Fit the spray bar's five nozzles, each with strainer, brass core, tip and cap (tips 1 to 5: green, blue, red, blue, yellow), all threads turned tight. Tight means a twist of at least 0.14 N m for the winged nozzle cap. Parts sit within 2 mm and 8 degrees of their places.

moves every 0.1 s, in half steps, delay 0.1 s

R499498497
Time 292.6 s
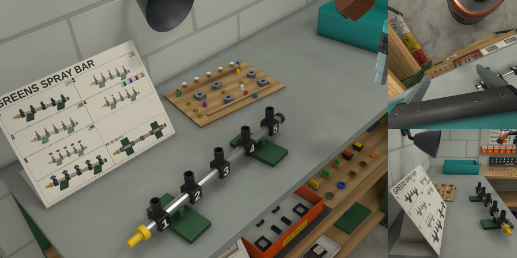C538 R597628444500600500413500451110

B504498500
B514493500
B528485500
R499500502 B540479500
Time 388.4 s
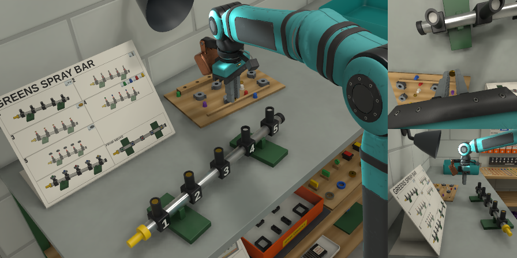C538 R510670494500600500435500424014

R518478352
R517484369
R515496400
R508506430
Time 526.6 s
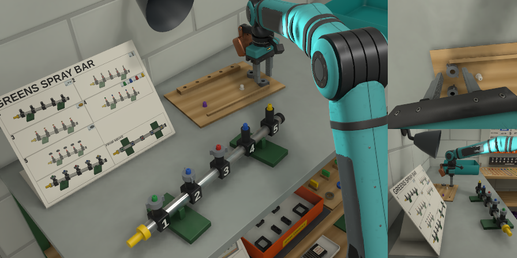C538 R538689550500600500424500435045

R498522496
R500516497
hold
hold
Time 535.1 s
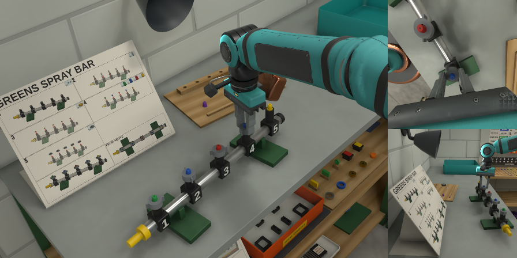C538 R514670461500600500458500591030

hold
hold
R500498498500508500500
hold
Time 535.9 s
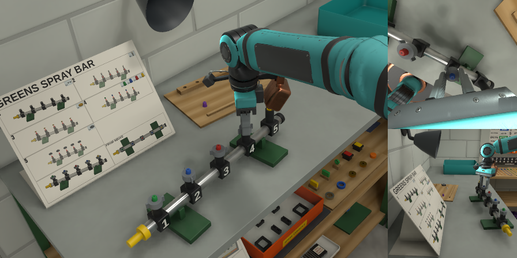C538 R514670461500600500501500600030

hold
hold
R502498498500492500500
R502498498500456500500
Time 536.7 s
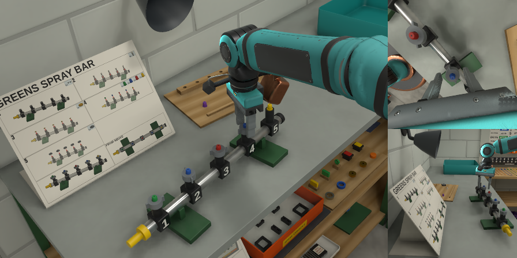C538 R514671461500600500458500591050

R501498498502358501500
R501498499501358501500
R502496499501358502500
R502496499500356500500
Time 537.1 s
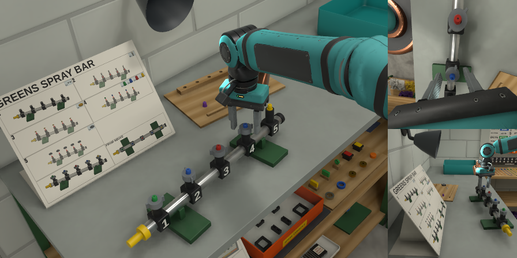C538 R514671461500600500406500535050

R499498498500356500500
R500498498500356500500
R500498498500358500500
R501498498500358500500
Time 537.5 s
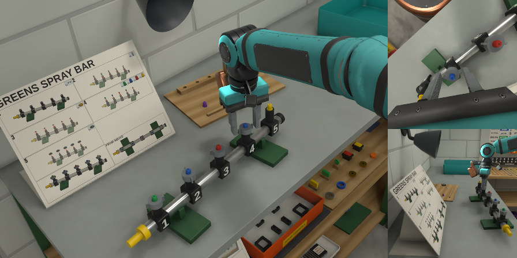C538 R514670461500600500409500458050

R501498498500358500500
R501498499499358501500
R502498499498364501500
R502498499500400500500
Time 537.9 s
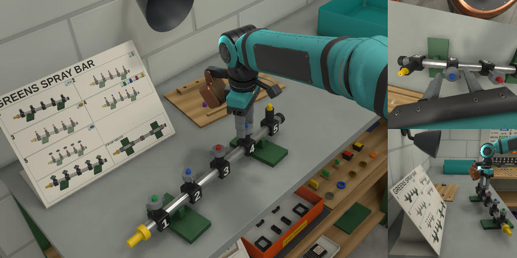C538 R514670461500600500465500406050

hold
hold
R500498498500494500460
R500498498500498500460
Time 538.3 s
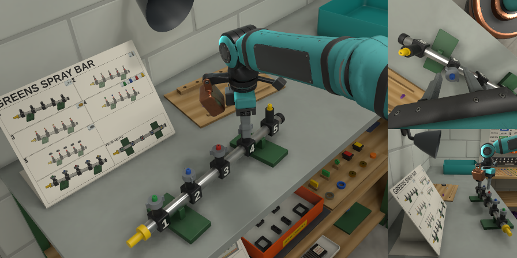C538 R514670461500600500498500400049

R500498498500500500462
hold
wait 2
R500498498500542500500
R500498498500586500500
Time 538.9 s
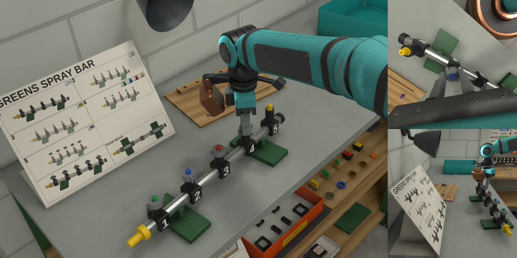C538 R514670461501600500499500400030

R500498498500620500500
R500498498500634502500
R501498497500636500500
R501498497500638500500
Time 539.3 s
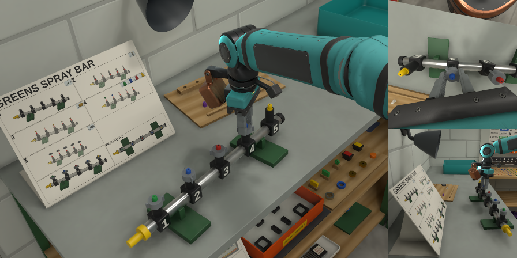C538 R514671461500600500448500415030

R500498497500640500500
R501498498500640500500
R501498498500640500500
R501498498500640500500
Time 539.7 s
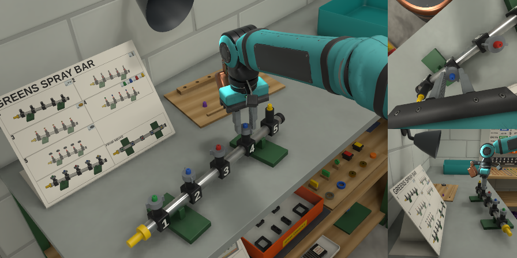C538 R514671461500600500403500474030

R500498498500640500500
R500498498500640500500
R499498498500638500500
R501498497500636500500
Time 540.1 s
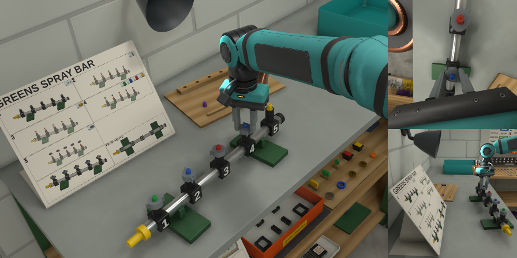C538 R514671461500600500413500549030

R502498499502624499500
R501498498501608498500
R501498498500586500500
R501498498500568500500
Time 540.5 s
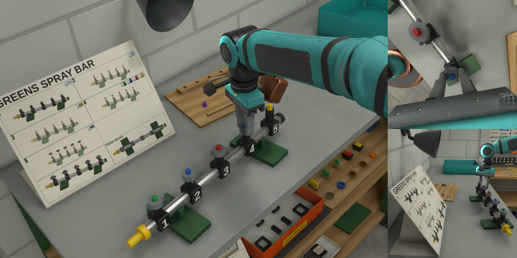C538 R514671461500600500465500594030

R500498498500552500500
R500498498500538500500
R500498498500524500500
hold
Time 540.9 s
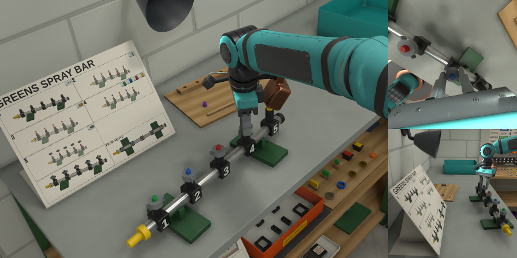C538 R514671461500600500496500600030

hold
hold
hold
R500498498500502500515
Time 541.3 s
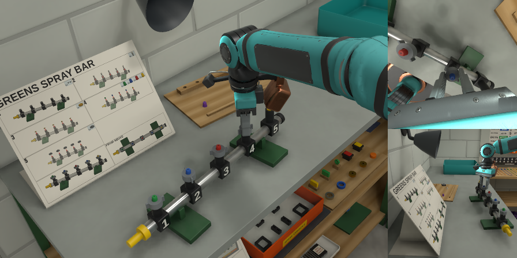C538 R514671461500600500501500600030

hold
hold
hold
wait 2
R502478500
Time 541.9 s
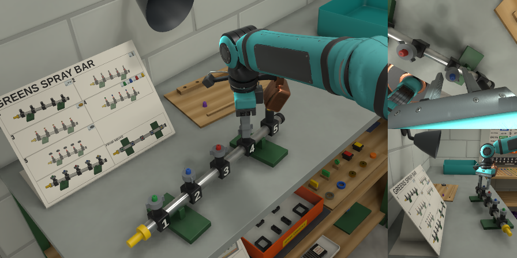C538 R514671461500600500502500600045

R502460504500498500500
R506444524500494500500
R509444550500488500500
R515458588500476500500
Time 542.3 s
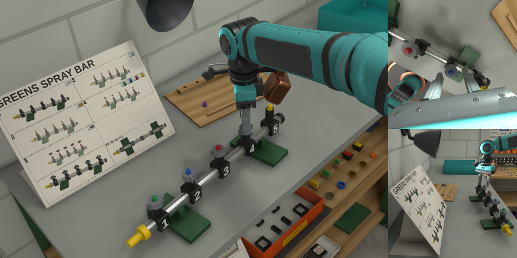C538 R515665463500600500500500600045

R517478618500462500500
R523498641500446500500
R524514651500434500500
R524524648502424500500
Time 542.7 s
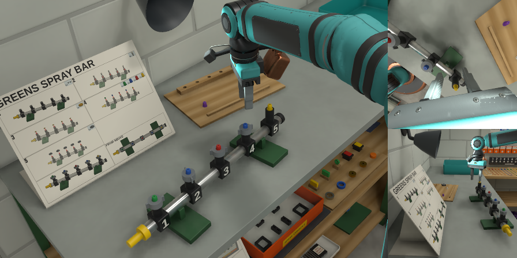C538 R517662481500600499479501598045

R523528639502418501500
R521530628502414501500
R520530621503412499500
R518532615503410499500
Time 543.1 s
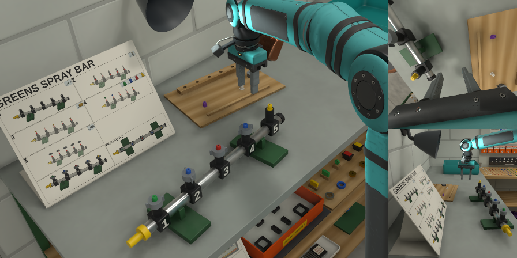C538 R521666504500600499438500579045

R518532612503412500500
R517534613500412500500
R518536619500412500500
R519540628500412500500
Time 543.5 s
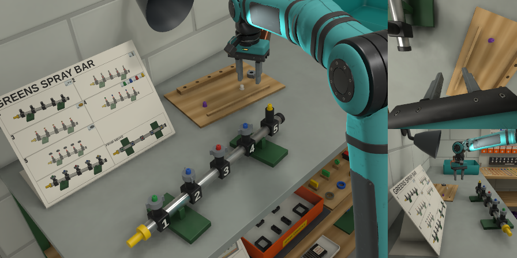C538 R524672522500600499409500541045

R521542637503416501500
R522546645502424501500
R521548647502434500500
R522548636502448500500
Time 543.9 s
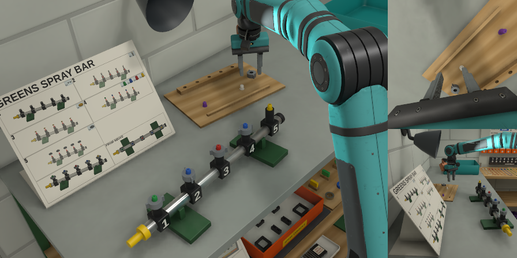C538 R527679544500600500400500496045

R517546618502460500500
R513540589502476500500
R510534559
R504522532
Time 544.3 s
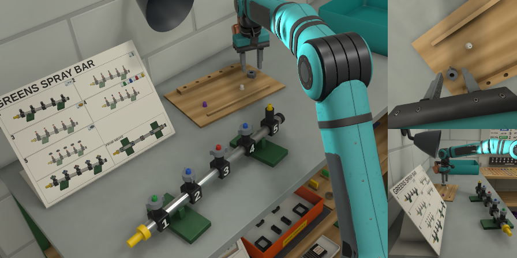C538 R530687563500600500403500475045

hold
hold
hold
hold
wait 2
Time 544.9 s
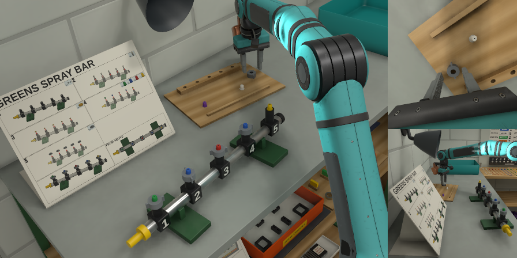C538 R530689566500600500403500474045

R499496498
hold
hold
R499496498
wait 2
R497506497
R495514497
R495522497
R497522497
R499516496
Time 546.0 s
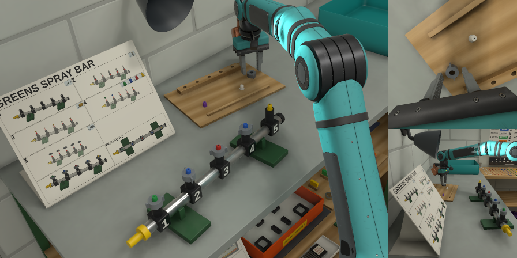C538 R529691566500600500403500474045

hold
hold
R499496498500500500481
hold
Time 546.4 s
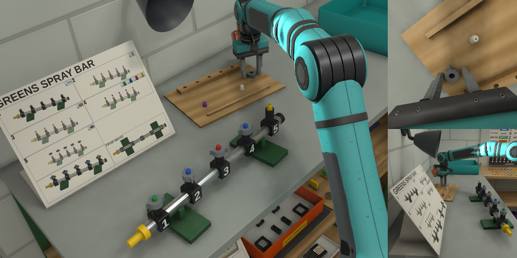C538 R529693566500600500403500474045

hold
hold
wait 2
R500478494
R500460484500498500500
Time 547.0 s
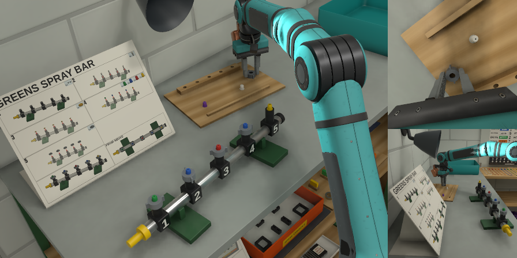C538 R529693566500600500403500474031

R502442455500494500500
R502434422500486500500
R504430387500474500500
R505428362500460500500
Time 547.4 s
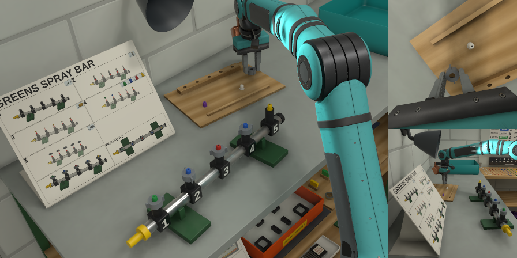C538 R529687560500600500404500472031

R507430346500446500500
R506434339500432500500
R506438338500422500500
R505440339500414500500
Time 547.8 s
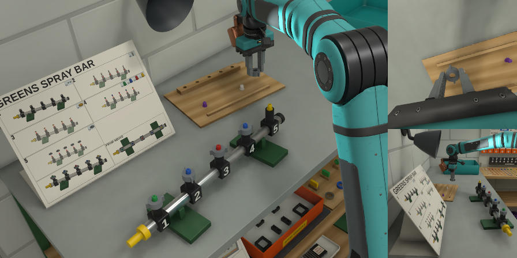C538 R530676538500600500415500448031

R507440338498414499500
R506442337499416499500
R507444334499426498500
R505450337498438501500
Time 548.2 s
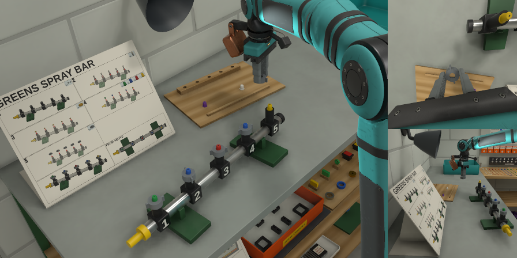C538 R531667513500600501448501415031

R504460347498454501500
R504474366498466501500
R505496400
R504512435
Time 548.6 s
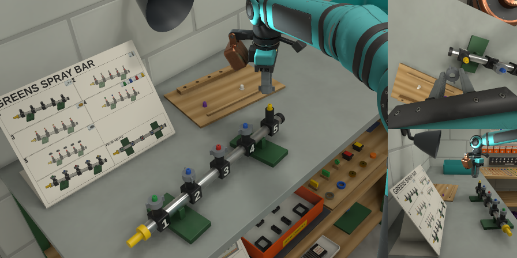C538 R532660488500600501475501403031

R502516465
R500510484500498500500
hold
hold
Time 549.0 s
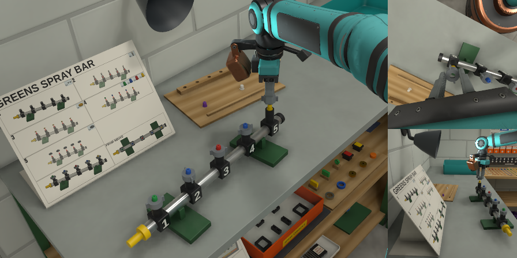C538 R533662480500600500479500402031

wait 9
R502500500
R500504498
R500508498
R500512498
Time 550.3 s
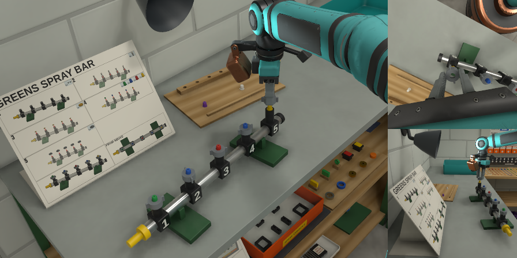C538 R533663480500600500479500402031

R500512498
R500514498
R502514498
R502514498
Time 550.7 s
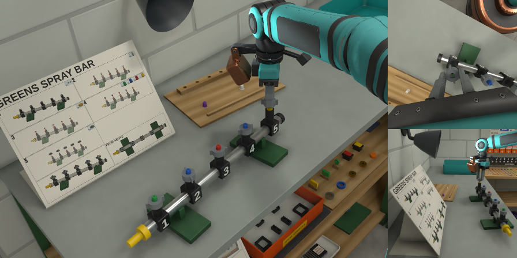C538 R533665480500600500479500402031

R502512498
R500512498
R500512498
R500512498
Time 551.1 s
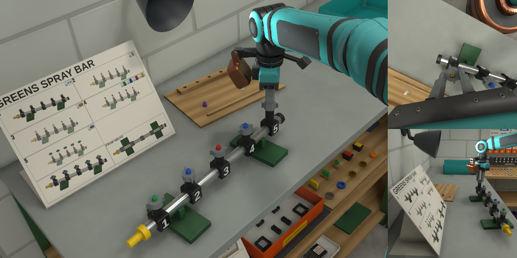C538 R533667480500600500479500402031

R500512498
R500512498
R500510498
hold
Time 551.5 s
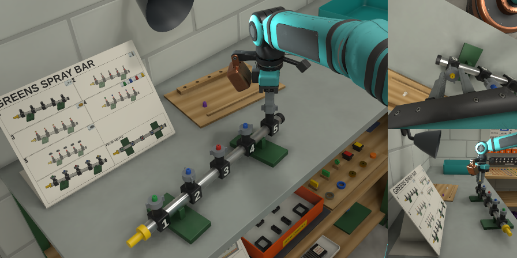C538 R533670480500600500479500402031

R500498498
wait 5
R502498500500544500500
R502498500500588500500
R502498500500624500500
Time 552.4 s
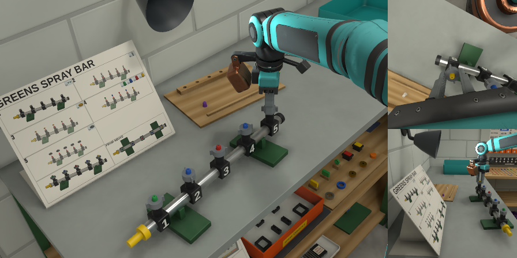C538 R533670480500600500476500403031

R502498499500636500500
R502498499500640500500
R501498499500642500500
R501498498500644500500
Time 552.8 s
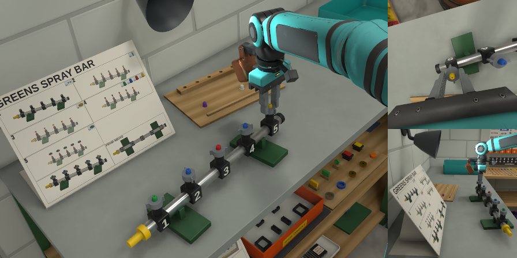C538 R533670480500600500419500441031

R501498498500644500500
R500498498500644500500
R502498498500642498500
R502498500500642498500
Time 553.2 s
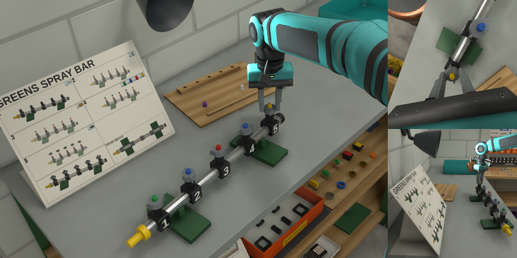C538 R533670480500600500401500516031

R502498499500642500500
R502498499500644500500
R501498499500644500500
R501498498500644497500
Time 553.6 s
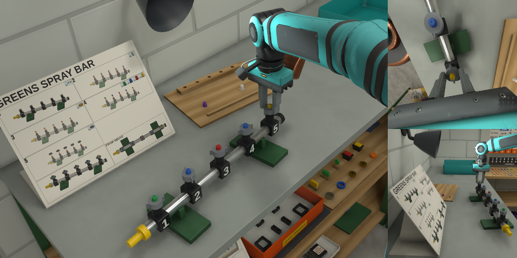C538 R533670480500600500441500581031

R501498498501636498500
R500498498500598498500
R502498498500556500500
hold
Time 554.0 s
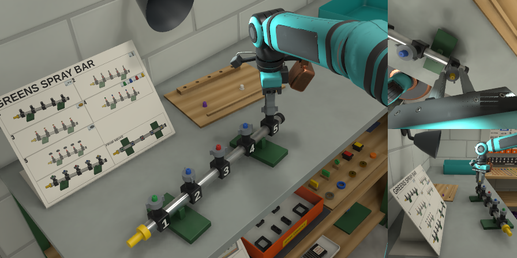C538 R533670480500600500511500599031

hold
hold
hold
R502498500500500500520
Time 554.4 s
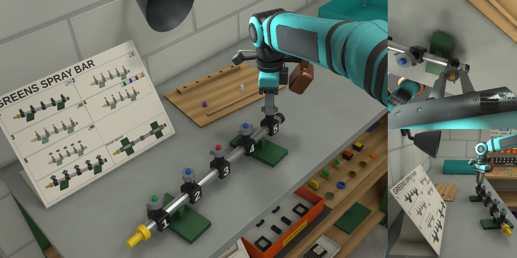C538 R533670480500600500521500598031

hold
hold
R500498498
R500498498500492500500
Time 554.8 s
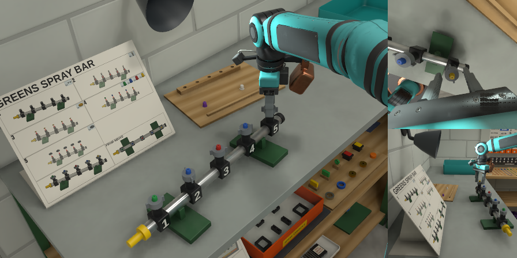C538 R533670480500600500521500598051

R500498498500456500500
R500498498500414500500
R500498498500380500500
R500498498500364500500
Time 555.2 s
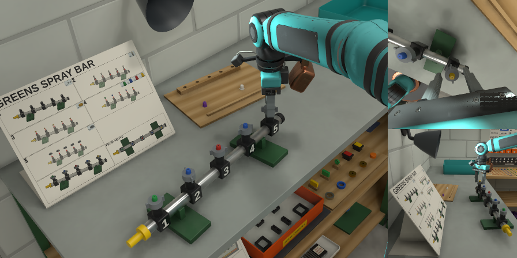C538 R533670480500600500503500600051

R500498498500360500500
R501496498500358500500
R499496497500358500500
R500496497500358500500
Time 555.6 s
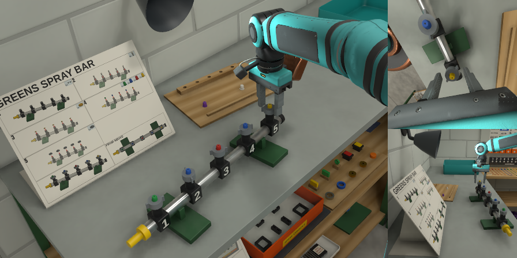C538 R533670480500600500433500575051

R500498497501358502500
R501498497501358502500
R501498498501358502500
R500498498500358500500
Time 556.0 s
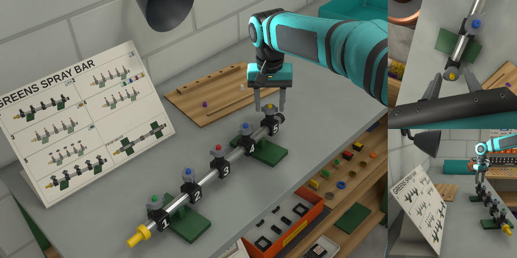C538 R533670480500600500400500506051

R500498498500356500500
R501498498500356500500
R501498498500358500500
R501498499500366500500
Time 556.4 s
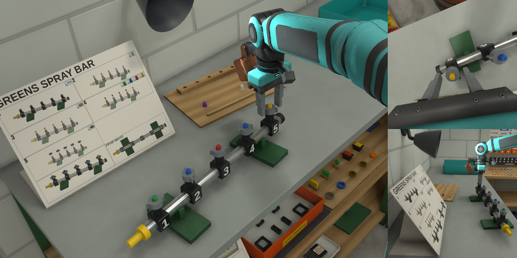C538 R533670480500600500425500433051

R499498498500402500500
R499498498500442500500
hold
R500498498500492500460
